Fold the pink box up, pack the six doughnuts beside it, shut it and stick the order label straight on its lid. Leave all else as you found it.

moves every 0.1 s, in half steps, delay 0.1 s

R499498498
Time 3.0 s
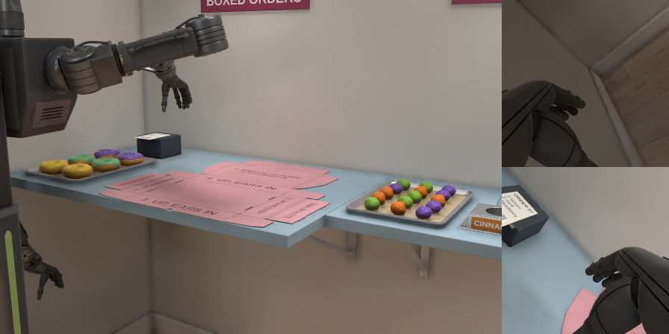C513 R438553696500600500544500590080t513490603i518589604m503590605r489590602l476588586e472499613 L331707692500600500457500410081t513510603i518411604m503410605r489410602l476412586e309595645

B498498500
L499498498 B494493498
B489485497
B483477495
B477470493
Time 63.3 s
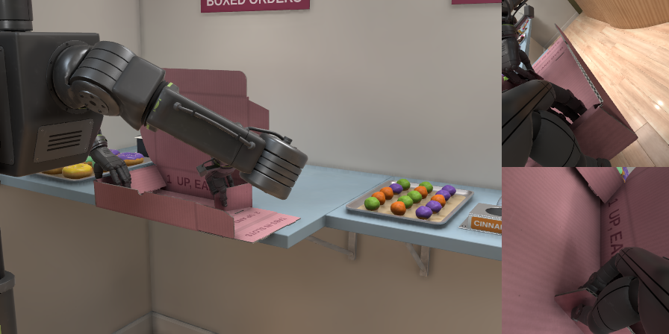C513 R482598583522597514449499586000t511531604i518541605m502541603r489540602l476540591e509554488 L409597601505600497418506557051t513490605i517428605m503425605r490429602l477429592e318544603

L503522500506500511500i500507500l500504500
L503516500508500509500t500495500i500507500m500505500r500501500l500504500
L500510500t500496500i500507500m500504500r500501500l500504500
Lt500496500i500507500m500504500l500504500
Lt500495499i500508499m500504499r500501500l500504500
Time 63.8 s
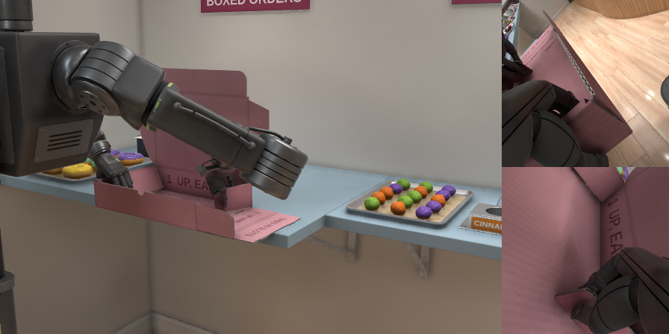C513 R482598583522597514449499586000t511531604i518541605m502541603r489540602l476540591e509554488 L410601601499600502418499557039t513484604i518434605m503431605r490430602l477435592e321546604

Lt500494499i500508499m500504500r500501500l500503500
Lt500493499i500509499m500504500l500503500
Lt500495499i500507499r500501500
Lt500498500i500506500m500501500
Lt501495499i500506500m500501500r500501500
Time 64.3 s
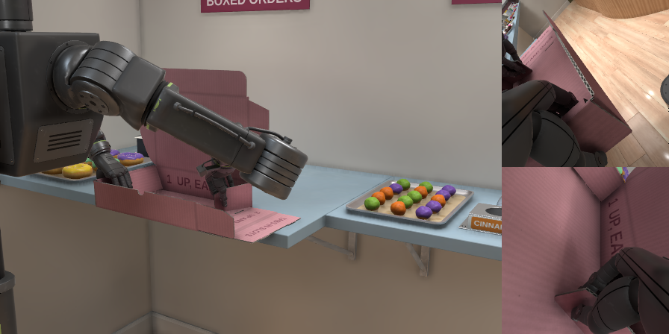C513 R482598583522597514449499586000t511531604i518541605m502541603r489540602l476540591e509554488 L410601601499600502418499557034t513482604i518437605m503435605r490431602l477439592e321546604

L500502500500500503500t501488498i500510499m500503500r500502500
Lt501486497m500504499
L498504501501500504500t501484496i499512498m500505499r500502500l500502500
Lt501483496i499513498m500505499r500502500l500503500
L497504500t502483495i499514497r500503500
Lt502481495i500514497m500505499l500503500
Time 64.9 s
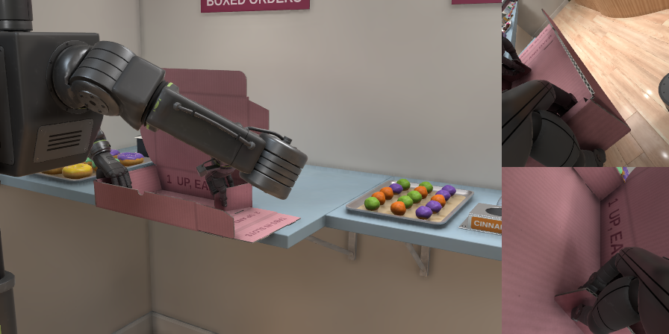C513 R481598583522597514449500586000t511531604i518541605m502541603r489540602l476540591e509554488 L409601601498600502418497557027t513479604i517440605m503439605r490434602l477442592e321546604

L497504503t502480494i500515497r500503500
L497504503
L495504504t503478493i500517496m501506499r500503499l500502500
L493504504t503477492i500519495m501508498r500503499
L493504504
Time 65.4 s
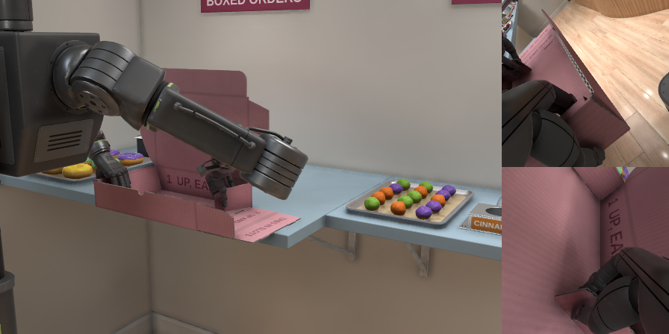C513 R482598583522597514449499586000t511531604i518540605m502541603r489540602l476540591e509554488 L409601601498600502418498557026t513477604i518439606m503439605r490438602l477444592e320545604

L491504505500500500500t503476491i499521494m500509498r500502500l500503499
L489504506497500497500t503475490m500510497r500503500
L488504507496500495500t503474489i499522493
L486502509495500494500
L486502509495500491500t504475489i500524493m500512497r500504499l501503500
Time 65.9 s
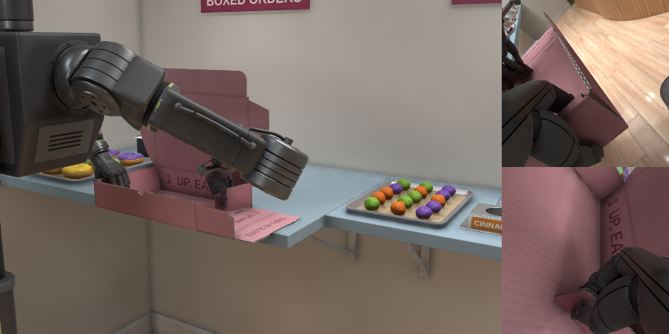C513 R482598582522597514449499586000t511531604i518540605m502541603r489540602l476540591e509554488 L408601602501600500418501557022t513474603i517439606m503439605r490439602l476443592e319545603

L488502507494500489500t504475489i500525492
L488500507494498489500
L488500507491498489500t504475488i498526491m501513496r500505499l501505499
L488500507491498489500
L489498506491500489500t504474487i499526490m501513495
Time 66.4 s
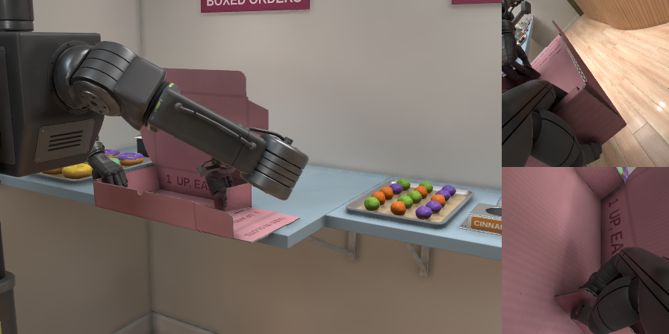C513 R481598583522597514449499586000t511531604i518540605m502541603r489540602l476540591e509554488 L407601603509600495418510557019t513471603i517440606m503440606r489440602l477442592e317545602

L491498505493500488500e489492496
L493498504493500488500i501526490r501505499
L493496504494498489500
L494496505495498494500
hold
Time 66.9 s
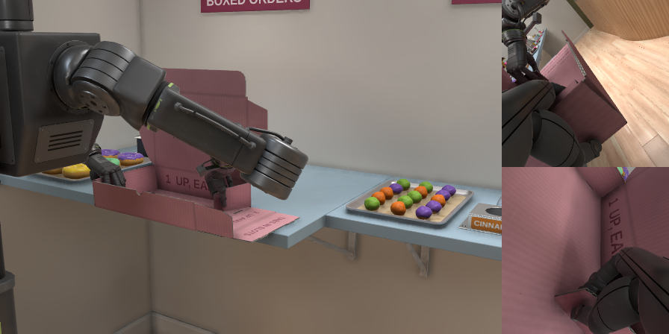C513 R481598583522597514449499586000t512531604i518540605m502541603r489540602l476540591e509554488 L407601603517598489419520556011t514469602i528447605m504446604r490444601l478445592e314545601

Lt503473487i489524490m500509498r500503500l501504499
hold
Lt504473486i492522490
L498498501t505472485m500507498r500502500
R506524498 Lt504479491i499515494m500505498
R506526498 L500498500t501494498i499504499m500501500r500499500l500501500
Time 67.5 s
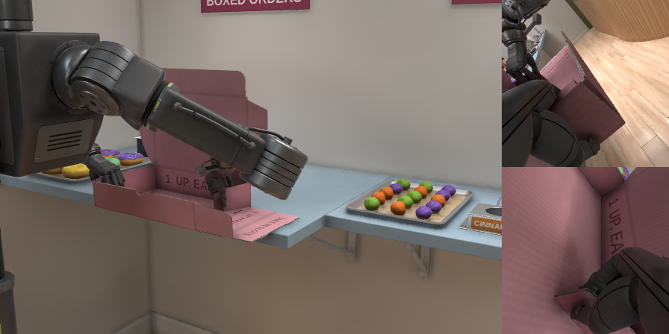C513 R481598583522597514449500586000t512531604i518540605m502541603r489540602l476540592e509554488 L406601603515598489420519557006t513468602i519450605m504449604r490448601l478447591e315545601

R507530496e491516495 L503498497499498498500t500501500i499499500m500499500l500499500
Re491518495 L505498496501498502500i500498500m500498500r500497500l500498500
L506500495504498505500t500501499i500498499m500498499r500497500l500497500
L509500495509498511500t501501500i500497500m500497500r500497500l500497500
R507528496 L511500494511498517500t501501499m500498500l500497500
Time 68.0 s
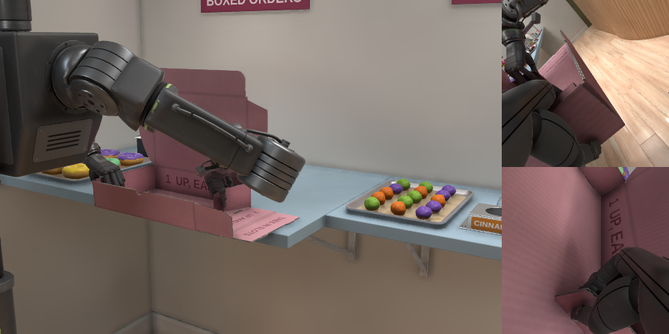C513 R481598583522597514449500586000t511531604i518540605m502540603r489540602l476540591e508556487 L406601603514599491419517557011t512471603i518448605m504447604r490445601l477444591e315545601

L512502493518500524500r500501500l500499500
L513502494519500529500t501500499r500502500l500501500
L512502495515500521500m500501500
hold
Lt501496499m500501500
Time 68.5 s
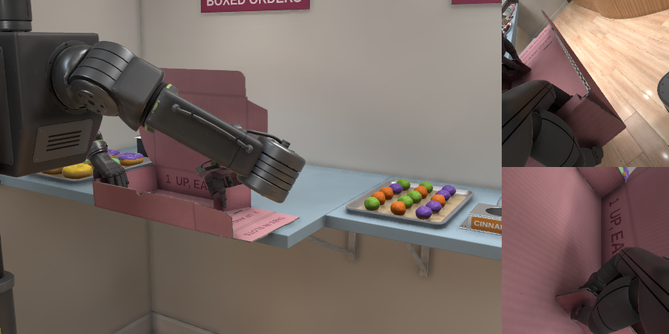C513 R481598583522597514449500586000t511531604i518540605m502540603r489540602l476540591e508556487 L407601602498600502418497557017t513476603i518446605m504446604r490445601l477444591e319544604

Lt501495499i500499500
Lt501494499
Lt500503501m500501501r500501501l500502501
Lt501495499i500504499r500504501l500504501
L504502502t502480494i499511497m500504499
Lt504467484i499518493m500508496
Lt504467483m500508496
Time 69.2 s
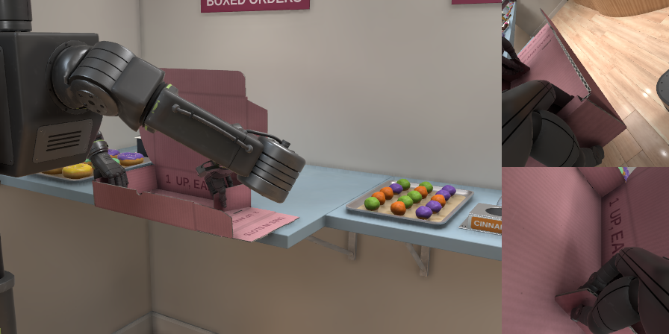C513 R481598583522597514449500586000t511531604i518540605m502540603r489540602l476540591e508556487 L407601602497600502418497557015t513475603i518448604m504447605r490448602l477447592e320544604

L506502501t504467483i499517493m500508497r500506498l500503500
L506502501t504469484
hold
L506500501t504470484i500515494m500506498l500502500
L504500502499500498500
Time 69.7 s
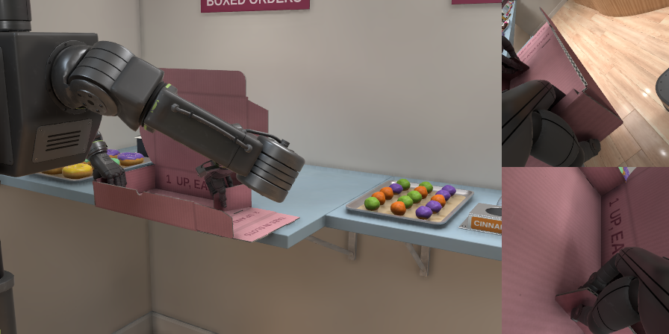C513 R481598583522597514449500586000t511531604i518540605m502540603r489540602l476540591e508556487 L406601602497600502418496557004t513469602i516453603m504452603r490452601l477450592e319544604

L503500503497500497500
L501500504495500494500i502516493r500503499
L499500506495500491500
L498500507495500491500m501507497r501504499l501503499
L498500507495498491500i503518492r501505498
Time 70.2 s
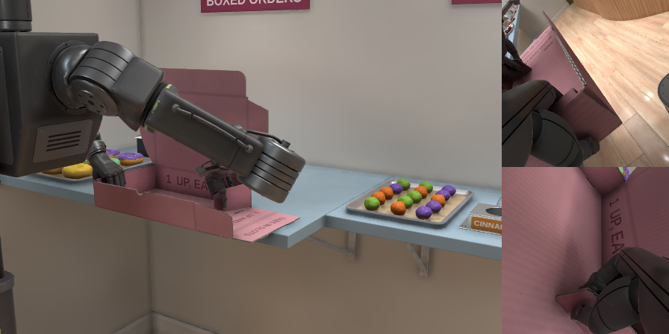C513 R481598583522597514449500586000t511531604i518540605m502540603r489540602l476540591e508556487 L406601603501600500418501558004t512468602i514452604m503451604r489451602l476451592e318544603

L498500507492498491500
L496498508493498488500
L495498507493500488500t504473484i500518491l500504499
L495498507493498488500m500509495
L494498505492498491500
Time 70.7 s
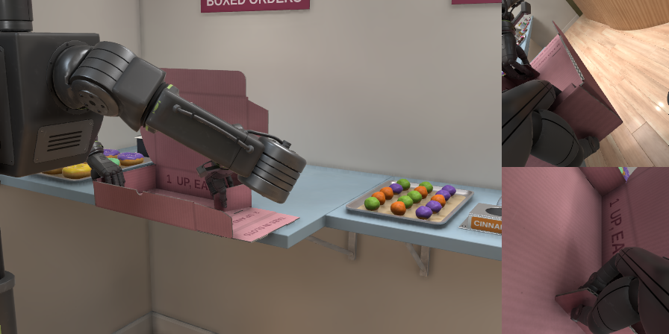C513 R481598582522597514449499586000t511531604i518540605m502540603r489540602l476540591e508556487 L406601603509599494419511558004t513467602i518451605m504450604r490450602l477450592e316544602

L494498505492498491500
L494498505493498488500
L494498505493498488500
Li498517492m500508496
hold
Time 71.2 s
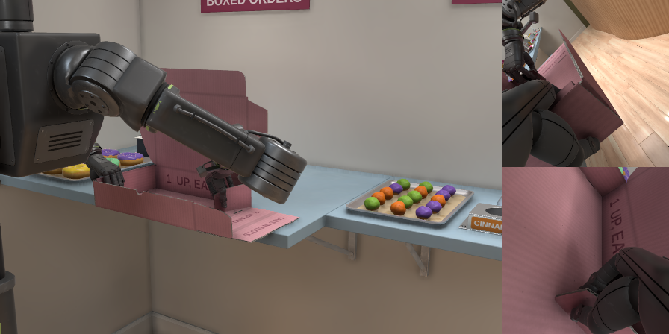C513 R481598582522597514449499586000t511531604i518540605m502540603r489540602l477540591e508556487 L406601603514599491420517558004t513468602i519452605m504451604r490451602l476450592e315545601

L494498505495494494500
hold
hold
R504522499 L498500501502496506500
R504518499e492512496 L503500497510496518500
Re491514495 L505502496516494526500
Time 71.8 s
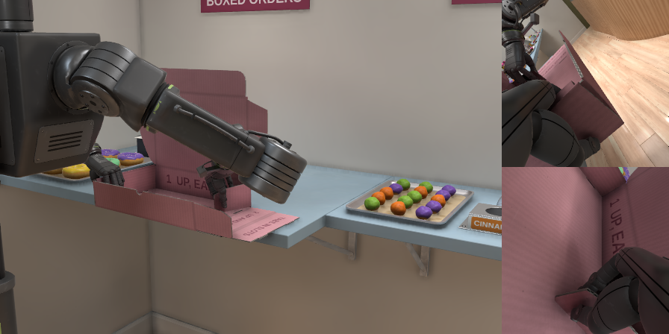C513 R481598582522597514449500586000t511531604i518540605m502540603r489540602l476540592e508556488 L406601603512599492420514558003t513467602i520452605m504451604r490451602l476450592e316544602

L506504495517494527500
L506506495516496523500
L505508496515498521500l501502499
L503508497513498518500
L503510497510498515500
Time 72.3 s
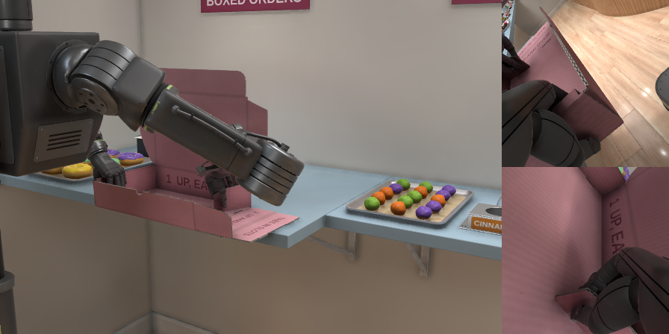C513 R481598583522597513449500586000t511531604i518540605m502540603r489540602l477540591e507557487 L406601603495600505418493557004t513469603i520453604m504452603r490452601l477453591e320544605

L502510499506498511500
Lt503470483i496514494m500505498
hold
hold
hold
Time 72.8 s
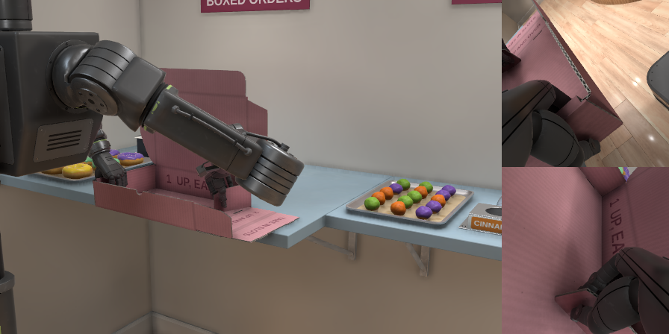C513 R481598582522597513449500586000t511531604i518540605m502540603r489540602l476540591e507557487 L406601603489599508418487556004t511469603i515454603m504452603r490453601l477453591e322544605

L502508506497500497500t504476489i502511496m500504498r500503499
L505506509496500493500t502491497i501503499m500501499r500501500
L505502509495500491500t500501500i500499500m500499500r500499500l500499500
L505494509495500494500r500498500l500498500
L506474511496500495500t500501499i499498500m500498500r500498500l500497500
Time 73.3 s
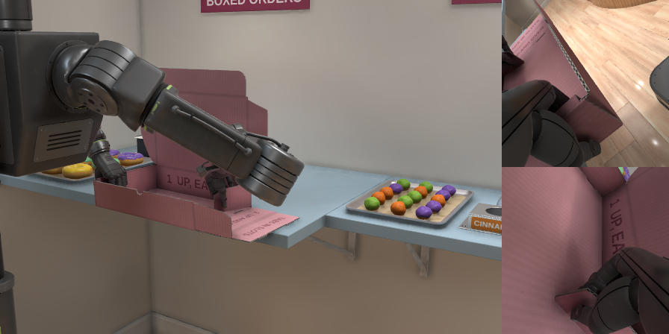C513 R481598583522597513449500586000t511531604i518540605m502540603r489540602l476540591e507557487 L407601603493600506418491557007t512472603i516453603m504452603r490452601l477453591e321544605

L507450512t500501499i499498500m500497500r500497500l500497500
L506422513t500505500i500495500m500495500r500495500l500494500
L505408519t500505501i501493501m500495501r500494501l499492501
L508414532499500498500i502494501e507468515
L516434547497500497500t501502501i502497501m500497501r500497501l500496500e517476517
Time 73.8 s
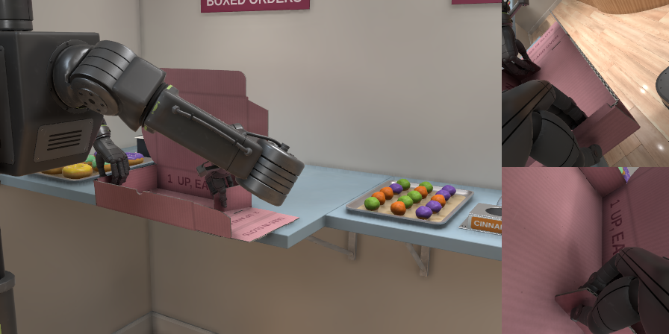C513 R481598583522597513449500586000t512531604i518540605m502540603r489540602l477540591e507557487 L408590606495600504418493557017t511476603i515447604m504446604r490446601l477446591e321540606

L525464565496500495500t501501501m500498501l500498500
L533486571
L528502555
L517512530
L508516509
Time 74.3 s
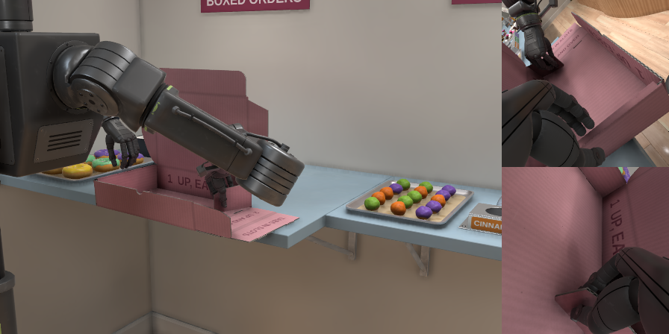C513 R481598583522597513449500586000t512531604i518540605m502540603r489540602l477540591e508557487 L412582619497600502418496557022t512478604i517444605m503443605r490443602l477441592e327538610

L503520500
L502520499
L500524500500500500500i501499501
L498528501i501498501
L497534503i501497502
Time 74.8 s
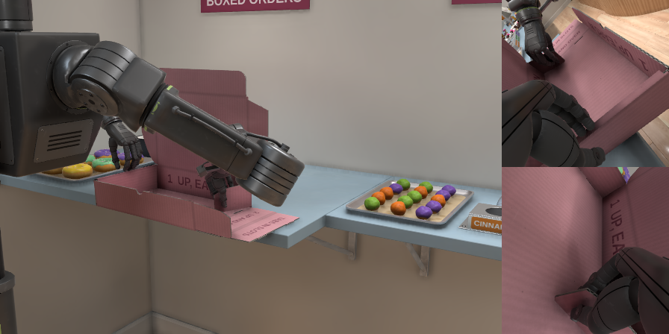C513 R481598582522597513449500586000t511531604i518540605m502540603r489540602l476540591e507557487 L414584620498600502418497557020t512478604i517446604m504445605r490443602l477441592e328540610

L494534502i501496502m500498501
Li501494503m499497502
Lm499496502
Li501492503m499495502
hold
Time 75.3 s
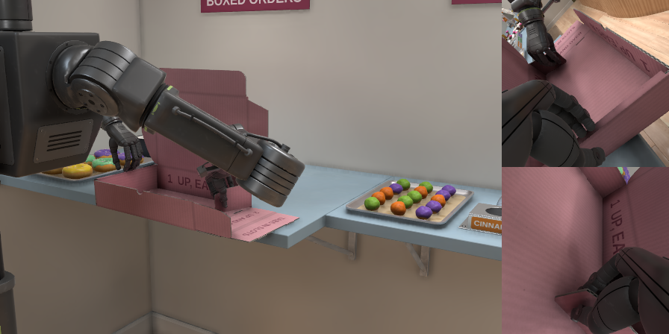C513 R482598582522597514449499586000t511531604i518540605m502541603r489541602l476540592e508557487 L414584620499600502418499557019t512478604i517447604m503446604r490443602l477441592e328540610

Li501491503m500494502
Li501490503
Lm500494503
Li501490504
Li501489504m500494503
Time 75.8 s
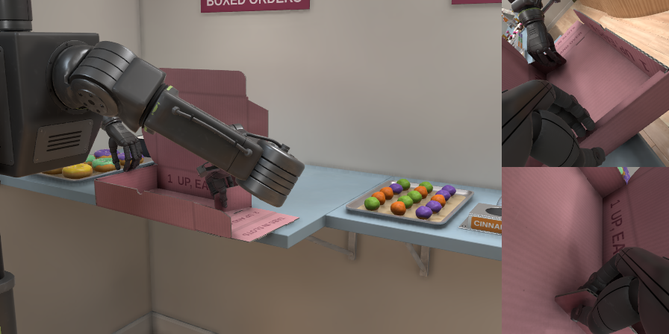C513 R481598582522597514449499586000t511531604i518540605m502541603r489541602l476540592e508557487 L414584620499600501418499557020t512478604i517446604m503445604r490443602l477441592e328540609

Rt504525489i498487494m502495498r501497498l501499500 L496526501t500504500i501484503m500489502r500495500l500496500
Rt501506499i499497499m501499500r500499500l500499500 L497506503t500510500i501476501m500482501r500490500l500491500
R504516499t500499500i500501500m500501500r500501500l500501500e492512494 L505486496501500504500t500515500i502468498m500477500r500486500l500485500
Rt500499499i500502500r500502500l500502500e489516493 L532480482500494500500t500515500i502463496m500476499r500485500l500487500
R505500496t501499499i501502500m499502500r500503500l500503500 L563476463499486496500i500484497m500493499
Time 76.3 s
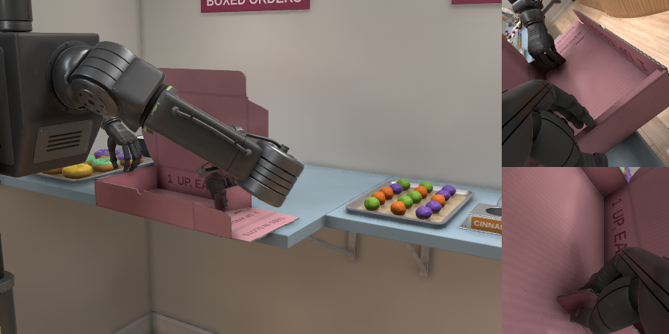C513 R481600582522597513449500586000t511529604i517540605m503541604r489541602l476540592e507558487 L413584620498600501418498557045t512486605i518430607m503428606r490434602l477432592e328540610

R502492493t500499499i501506501m499503500r500503500l500504500 L589482444498478494500i499505500m500502499l500496499
R504482492501500502500t501496500i501512500m499509500r500509500l499508500 L604492434498474494500i499513502m500506500
R506462492499502506500t501490500i500521499m500514501r500513500l499517500 L612512431499472496500m500504500
R511438488499504511500t501486500i500520499m500514501r500515500l500518500 L606534433500474497500e578528506
R517412480500506518500t501484501i500520500m501519502r500518500l500519500 L583564444500478497500
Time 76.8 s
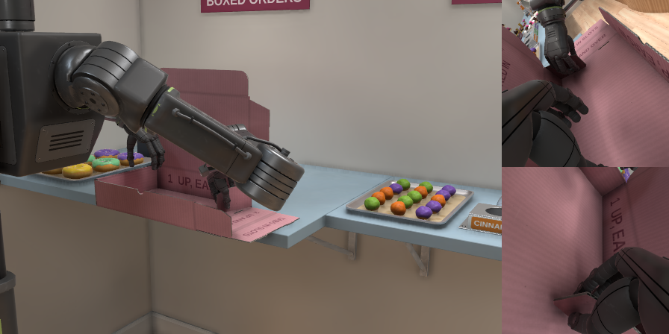C513 R483597582520597512450500586014t512523604i518549605m501550603r489550602l476550592e507558486 L431581610501600500410501544061t512497604i518423605m503423605r490424602l477423591e338543612

R523402471505506522500t501483501i500518501m501519501r500520500l499518500 L555584460500486497500i500501500
R527418457511506522500t501489500m502516500l501512500 L528598477
R528444443519506520500t500495500m501509500r501509500 L509594490
R529468429528506521500l502503499 L500572497500498500500
R532480419534504522500 L496546498
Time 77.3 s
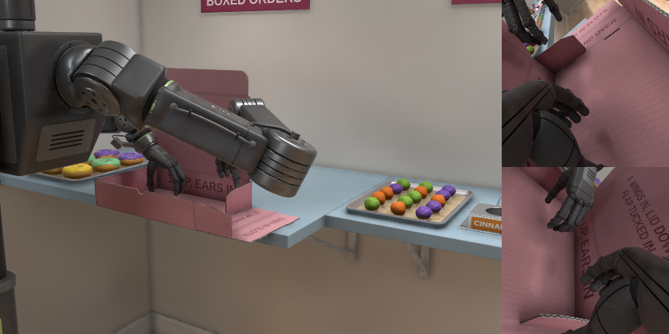C513 R488579574506598519455485588059t513503605i518575606m503575605r489575602l477575592e512547470 L444599602502600499406502534060t512497604i518424605m503424605r490424602l477423591e348552609

R529488413536500522500 L496522498
R529494422534500519500 L494520499
R522498451521502513500
Lt502499501
Lt503498501
